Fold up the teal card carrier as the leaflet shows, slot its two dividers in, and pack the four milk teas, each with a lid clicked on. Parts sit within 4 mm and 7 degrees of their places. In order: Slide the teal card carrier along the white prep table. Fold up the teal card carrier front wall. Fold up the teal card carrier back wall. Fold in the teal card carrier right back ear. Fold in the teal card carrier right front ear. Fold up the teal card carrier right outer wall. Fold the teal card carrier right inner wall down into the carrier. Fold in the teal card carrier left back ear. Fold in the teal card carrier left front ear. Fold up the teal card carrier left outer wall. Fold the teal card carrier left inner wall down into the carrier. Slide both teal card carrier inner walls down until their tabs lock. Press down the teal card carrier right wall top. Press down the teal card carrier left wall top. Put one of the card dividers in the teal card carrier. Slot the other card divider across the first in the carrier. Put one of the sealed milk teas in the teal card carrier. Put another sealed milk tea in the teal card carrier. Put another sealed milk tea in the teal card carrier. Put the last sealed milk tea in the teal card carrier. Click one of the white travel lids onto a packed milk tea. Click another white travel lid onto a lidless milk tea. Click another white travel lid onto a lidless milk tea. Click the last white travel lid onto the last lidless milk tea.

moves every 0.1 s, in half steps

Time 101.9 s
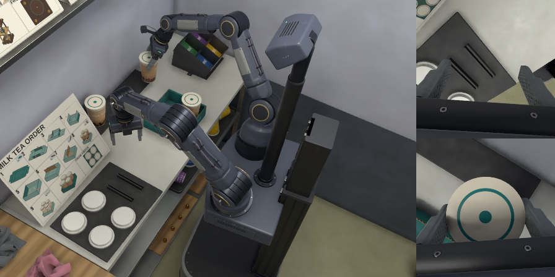C551 R467846637458590496487499599086e553762600 L457845522500600500596500527088e505754468

R579498414499488498500
R581498414499488498500
R578498417500488500500
R578498417500488500500
R571498425497490499500
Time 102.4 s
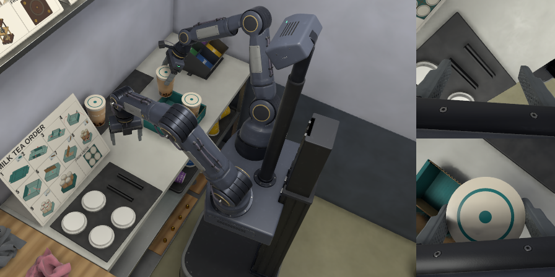C551 R487847615458591491477499597086e571750593 L457845522500600500596500527088e505754468

R558498435497492499500
R535498462500494500500
R516496486
hold
hold
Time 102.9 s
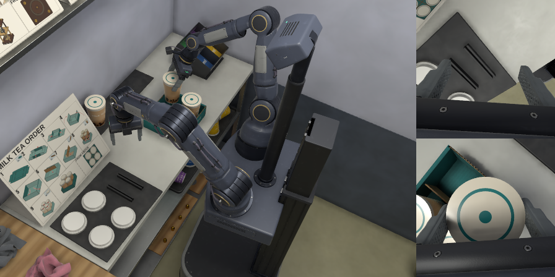C551 R495847607459591489473499596086e578747590 L457845522500600500596500527088e505754468

hold
hold
R501516497
R499538498497500499500
R499554498
R500556500
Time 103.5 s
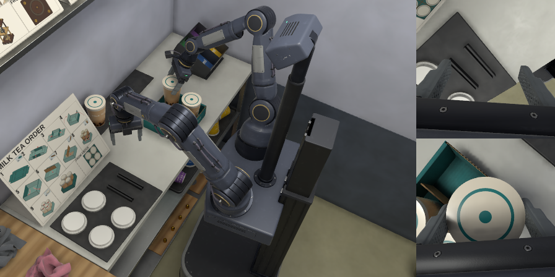C551 R495853607459591488473501596086e574749593 L457845522500600500596500527088e505754468

R504554498
R504546498
R504530498
R503516496
R503506496
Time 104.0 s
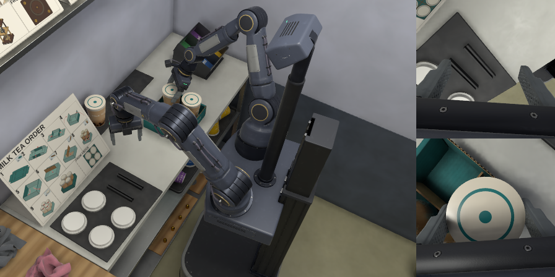C551 R495865607459591488473501596086e568753597 L457845522500600500596500527088e505754468

R502502499
hold
R502500499500500500515
hold
hold
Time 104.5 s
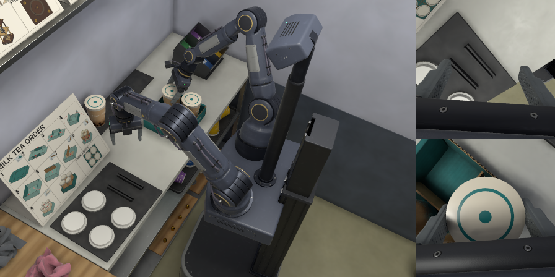C551 R495866607460591488473501596087e568754598 L457845522500600500596500527088e505754468

hold
hold
hold
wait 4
R514472502
R520448504500502500505
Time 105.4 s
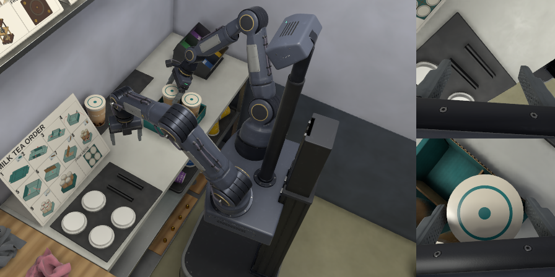C551 R496865607460591488473501596101e569753597 L457845522500600500596500527088e505754468

R504434498501504502500
R474442488500506500500
R437462479502508499500
R409482470502508499500
R393494464500510500500
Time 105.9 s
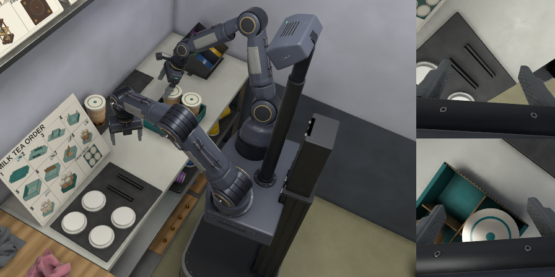C551 R483853603459591491479500598106e568750591 L457845522500600500596500527088e505754469

R393494464500512500500
R395492465501512502500e417520464
R394492461501510502500
R394492463501510502500
R394494466501510502500
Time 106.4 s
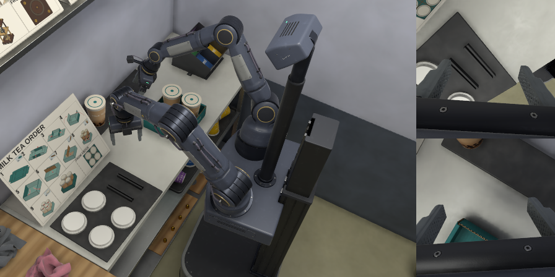C551 R455852594458591495489500599106e547756583 L457845522500600500596500527088e505754468

R395496465501510502500
R397498464501510502500
R394500463
R396504467
R409506470
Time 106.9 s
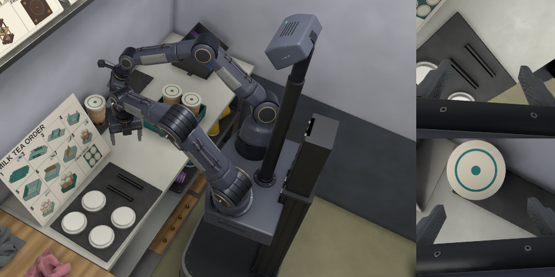C551 R430852586458591498494500600106e527770574 L457845522500600500596500527088e505754468

R428504474
R459502484
R487500495
hold
hold
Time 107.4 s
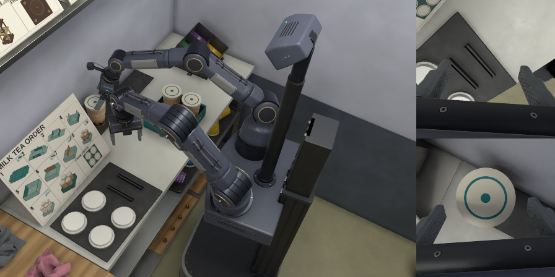C551 R420853583458591498494500600106e520779571 L457845522500600500596500527088e505754468

hold
R502498499
hold
R501496502
hold
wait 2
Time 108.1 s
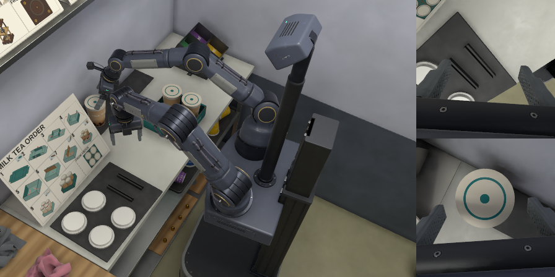C551 R420853583457590498494500600106e520779571 L457845522500600500596500527088e505754468

R494520496499500498500
R485542496
R479558497
R478550499
R486534498
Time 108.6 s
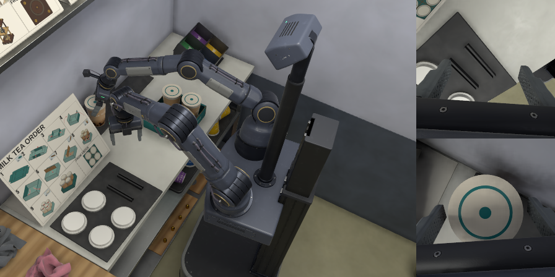C551 R415864583459591497494500600106e515788571 L457845522500600500596500527088e505754468

R495512498
hold
hold
R503498501500500500475
hold
hold
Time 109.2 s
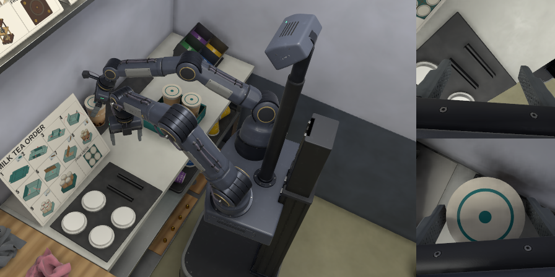C551 R415865583458591497494500600095e514790571 L457845522500600500596500527088e505754468

R504500498
hold
R504498498500500500492
R504494498
R506472499
R511442499
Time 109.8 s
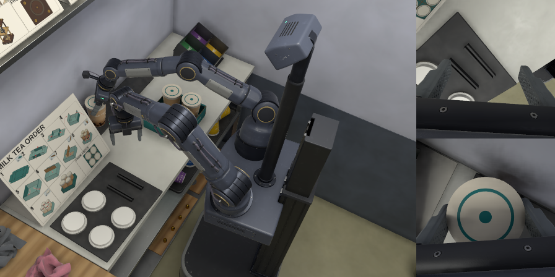C551 R415864583459591497494500600086e514789571 L457845522500600500596500527088e505754468

R525414502
R547408502501498502500
R574428503501494502500
R595454504500490500500
R605480504499488498500
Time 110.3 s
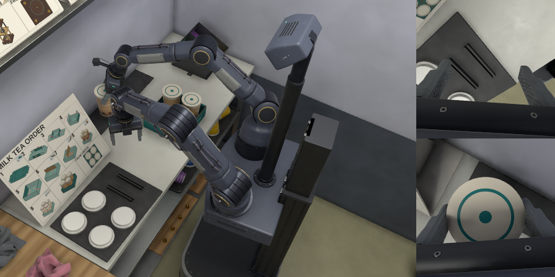C551 R429847583458591496490500600086e528769573 L457845522500600500596500527088e505754468

R606492505500490500500e573434519
R611498506500490500500e573440519
R610498504500490500500
R607496503499490498500
R608498505499490498500
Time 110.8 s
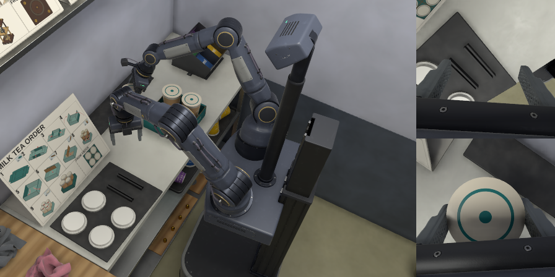C551 R456846584459591492481500598086e548753578 L457845522500600500596500527088e505754468

R609498506500490500500
R608498505500490500500
R596496502499492498500
R580496502499494498500
R547498500500496500500
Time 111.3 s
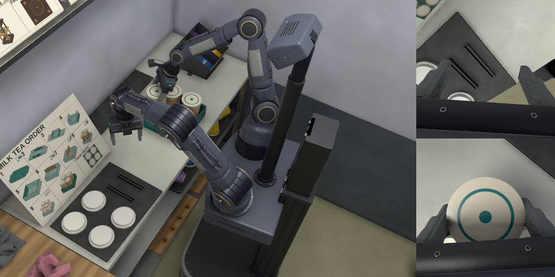C551 R481846585460591489474500596086e567746583 L457845522500600500596500527088e505754468

hold
R502496499
hold
R502498499
R503516501
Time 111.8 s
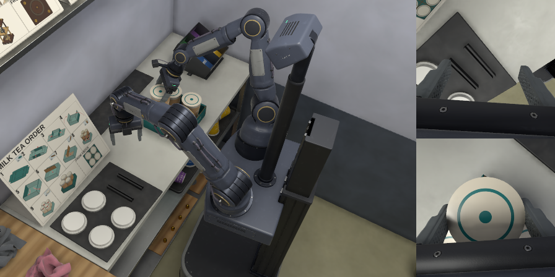C551 R483847585460591489473500596086e569746583 L457845522500600500596500527088e505754469

R501536502
R500552500
R502558499
R504556498
R504548498
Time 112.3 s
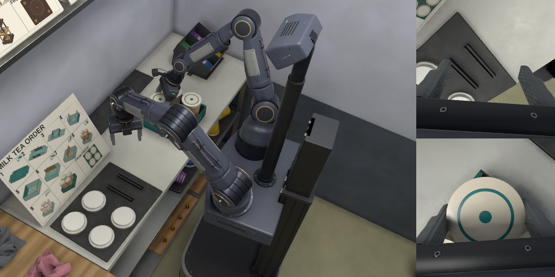C551 R483860586460591489473500596086e561750587 L457845522500600500596500527088e505754468

R502530499
R504518498
R504506498
R502502499
hold
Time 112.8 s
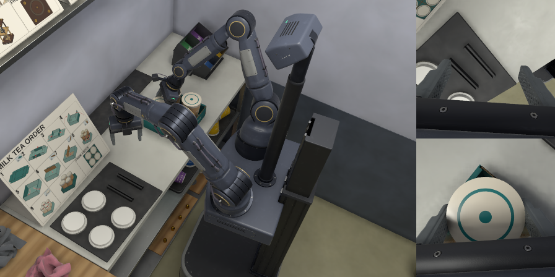C551 R483866586460591489473500596086e557752588 L457845522500600500596500527088e505754468

R502500499500500500515
hold
hold
hold
hold
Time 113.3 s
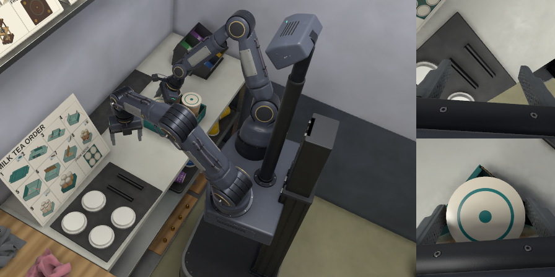C551 R483866586460591489473500596101e557752588 L457845522500600500596500527088e505754469

hold
hold
R512478501
R520454504
R525436506
R525430506
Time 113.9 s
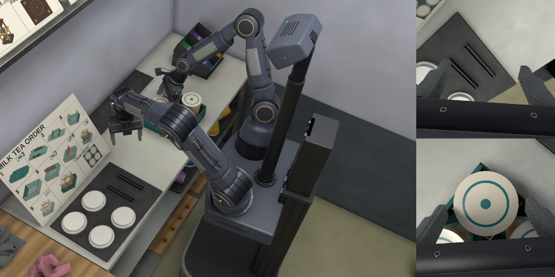C551 R487856587459591489473500596101e564749587 L457845522500600500596500527088e505754469

R518432505
R510442502
R504464500
hold
hold
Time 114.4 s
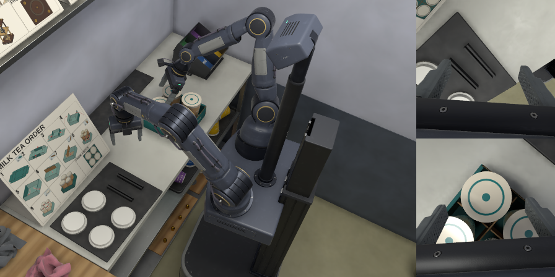C551 R489847587460591489473500596101e574745584 L457845522500600500596500527088e505754469

hold
hold
B500500499
B501497489
B502491472
B503486456
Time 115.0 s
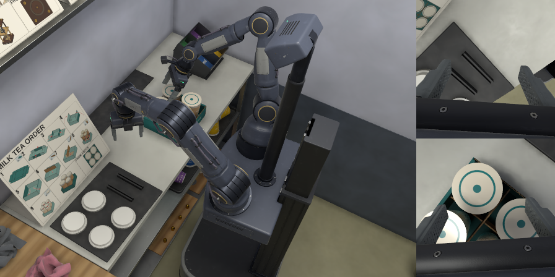C551 R493847594459591491478500598101e577745586 L458845530500600500597500522088e504754473

B503486453
B502489462
B501494480
hold
hold
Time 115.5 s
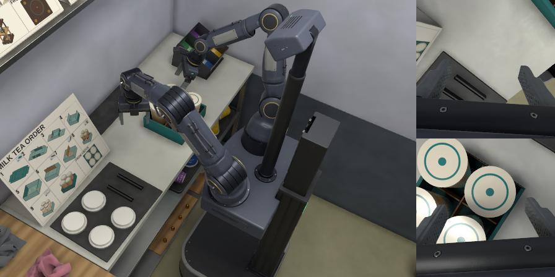C551 R503847606458591494487500599101e587745591 L462845545500600500599500514088e502754486

hold
hold
R528502517500506493500 L489508476500498500500
R557506537499514484500 L475518447500494500500
R582510552499520477500 L464528423500492500500
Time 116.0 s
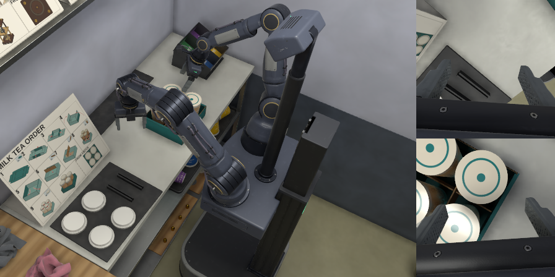C551 R508847610463593496491501600101e588745591 L460847541500600500599500516088e501754484

R590512558500522474500 L460532416500492500500
R596512564499524472500 L455534410500492500500
R598510563499524472500 L454532411501492502500
R598512563499524472500 L455534410501492502500
R598512563499524472500 L457534411500492500500
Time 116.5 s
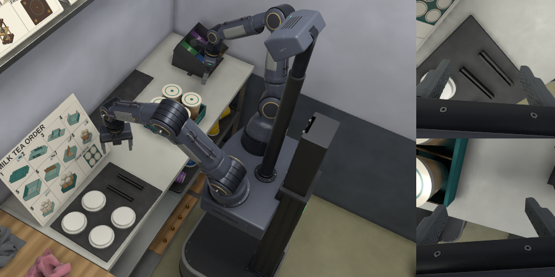C551 R534851627487599500514502599101e592745591 L447857516500600500597500523088e498755474

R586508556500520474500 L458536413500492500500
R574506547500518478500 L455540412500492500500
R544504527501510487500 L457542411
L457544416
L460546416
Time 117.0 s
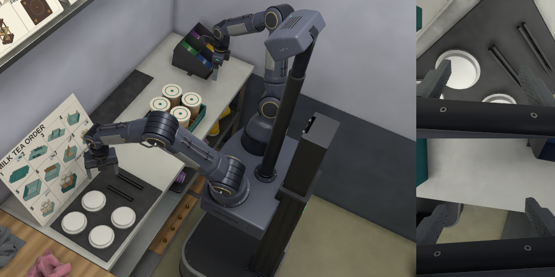C551 R547853635500600500524500597101e592745593 L435868494501600500596499527088e492760467

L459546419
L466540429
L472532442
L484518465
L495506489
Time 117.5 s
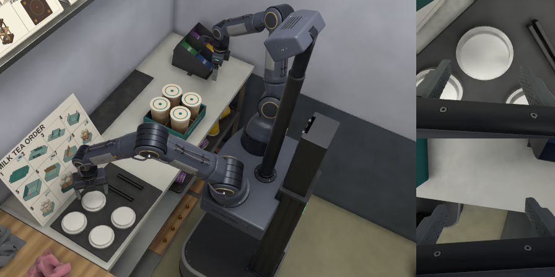C551 R546852634500600500524500597101e592745592 L428876480501600501596499527088e486767462

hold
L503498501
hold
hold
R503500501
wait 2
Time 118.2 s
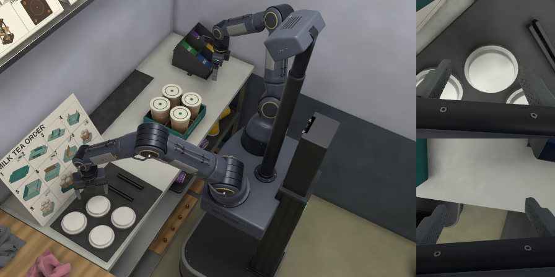C551 R546853635500600500524500597101e592745593 L428876480500600500596500527088e486767462

hold
L511498491
L520496480498500501500
L527496473
L524498475
L517500482
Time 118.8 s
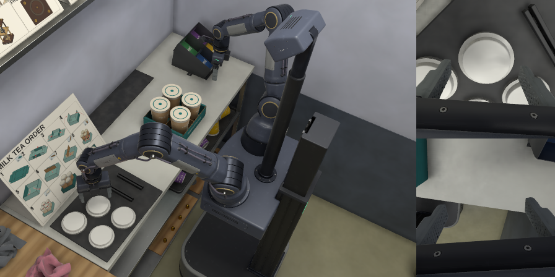C551 R547853635500600500524500597101e592745593 L432876476500600500596500527088e488765460

hold
hold
hold
L502518499501500502500
L501538497
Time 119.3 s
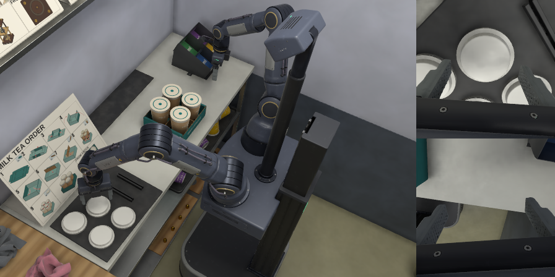C551 R547853635500600500524500597101e592745593 L433878475499600500596501527088e488765459

L501552497
L501546497
L502530499
L502512499
hold
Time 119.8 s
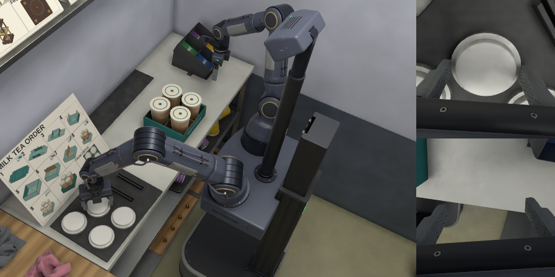C551 R546853635500600500524500597101e592745593 L433887475499600500596501527088e484770460

hold
L503498501500500500483
hold
hold
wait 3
L502494499
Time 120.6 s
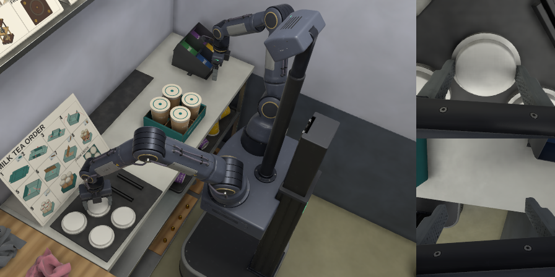C551 R546853635500600500524500597101e592745593 L433887475499600500596501527078e484770460

L502468503500500500490
L505438511
L515416533
L524410559
L529410574
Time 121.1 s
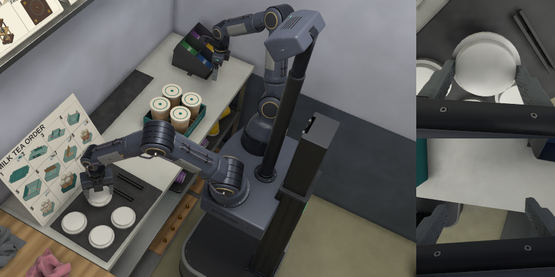C551 R547853635500600500524500597101e592745593 L435872481499600500596501527078e491761461

L530416579
L532424586
L535434594
L538448602
L539464604
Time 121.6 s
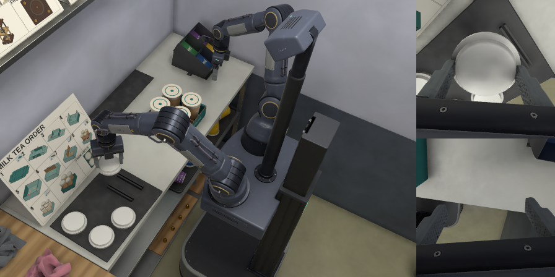C551 R547853635500600500524500597101e592745593 L443854504499600500596501527077e500754467

L540480610
L540492610
L540498610
L543498613
L542498611
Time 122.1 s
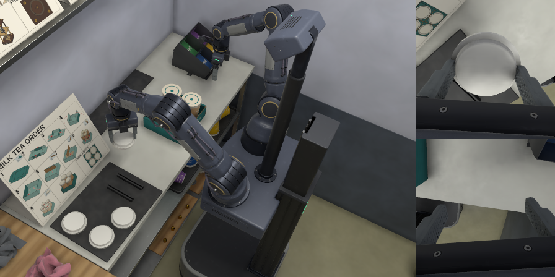C551 R547853635500600500524500597101e592745593 L454851532499600500596501527077e499755481

L542498611
L540500610
L539500608
L543498613
L542498611
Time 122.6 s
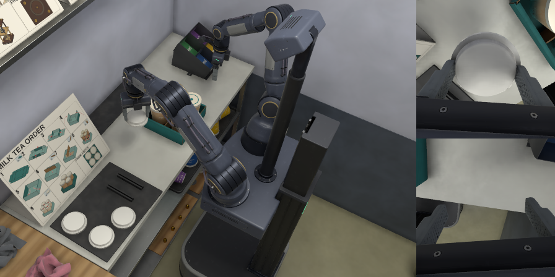C551 R547853635500600500524500597101e592745593 L463851558500600499596501527077e499760499

L542498611
L539500608
L540500610
L539500608
L537498600
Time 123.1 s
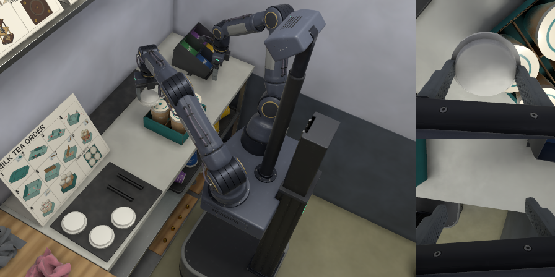C551 R547853635500600500524500597101e592745593 L474851590500600499596501527077e503771521

L532498586
L521498553
hold
L501498497
hold
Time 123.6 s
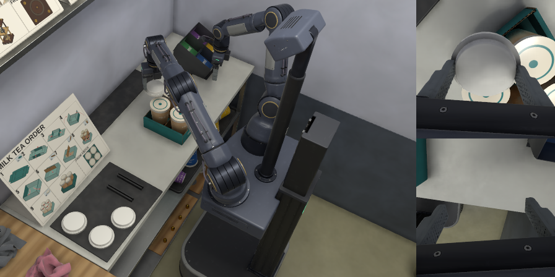C551 R547853635500600500524500597101e592745592 L479851602499600500596501527077e506778530

L504498499
L525498505497500499500
L551500512494500499500
L573500517491502497500
L580502520490502495500
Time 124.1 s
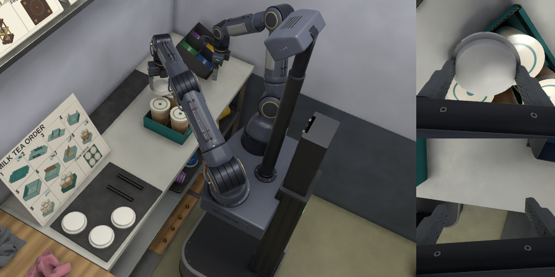C551 R547853635500600500524500597101e592745592 L485851604500600497596501527077e511779533

L563514516491500497500
L536524508493500497500
L517524501496500498500
L506516498
L503508493
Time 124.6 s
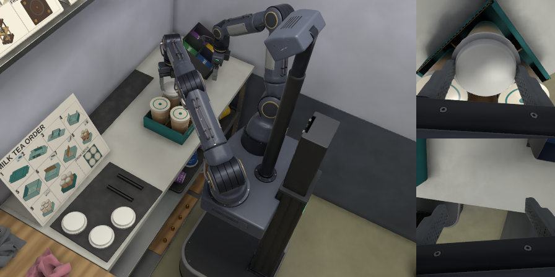C551 R547853635500600500524500597101e592745592 L497856608503600490596500527077e514783538

L501504487
L502500489506500501500
L502504492511500502500
L501504494514500503500
L501504497512500504500
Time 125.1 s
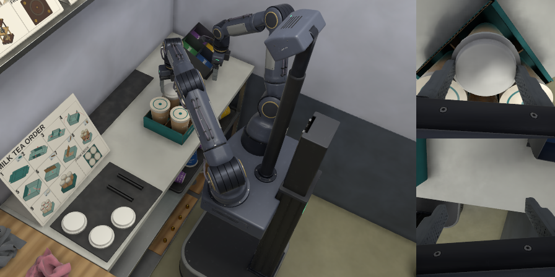C551 R547853635500600500524500597101e592745593 L497857606501600497596500527077e513778534

L500504500
L501506502504500502500
L500510500
L501512497
L501518497
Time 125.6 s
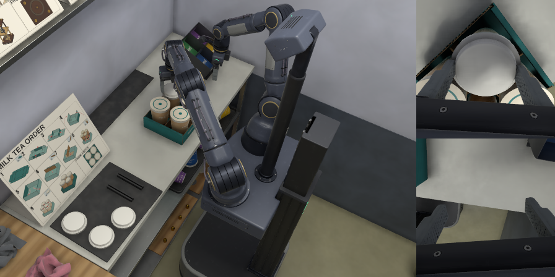C551 R547853635500600500524500597101e592745593 L497858607499600501596500527077e513776533

L501524497
hold
L501524494499500498500
hold
hold
L502512496500500500510
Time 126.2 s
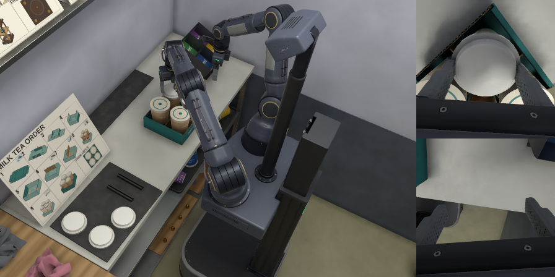C551 R547853635500600500524500597101e591745593 L497858607499600501596500527077e513777533

L501502497500500500518
L501500497
hold
hold
L502490496
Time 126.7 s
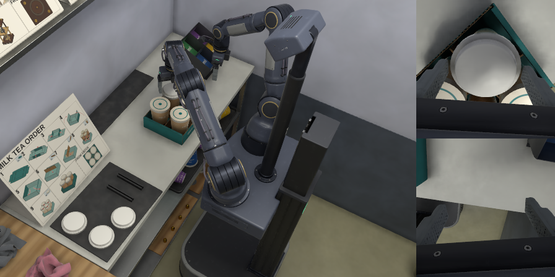C551 R547853635500600500524500597101e592745592 L497859607499600501596500527095e513776533

L499468491
L496446479499500498500
L486456445
L476480408
L470498388
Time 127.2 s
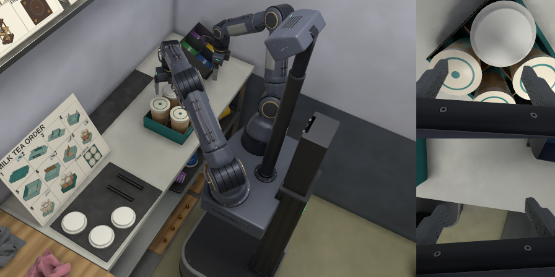C551 R547853635500600500524500597101e592745592 L494851597500600501596500527095e512767524

L470500384
L472502387
L471502385
L471504385
L470504384500500500492
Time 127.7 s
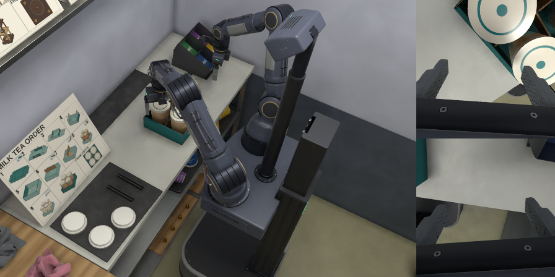C551 R547853635500600500524500597101e592745593 L485852565500600501596500527095e508755502

L470506384
L469510387
L470512388
L471514385
L472514387
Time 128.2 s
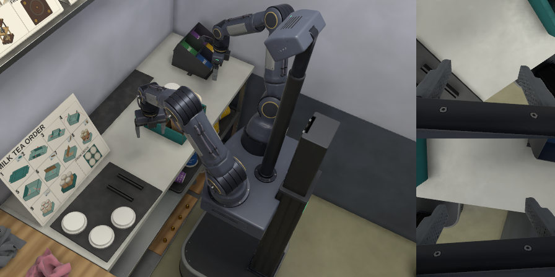C551 R547853635500600500524500597101e592745593 L477855537500600501596500527087e508750483

L471516385
L470514388
L470514388
L471514390
L471516390
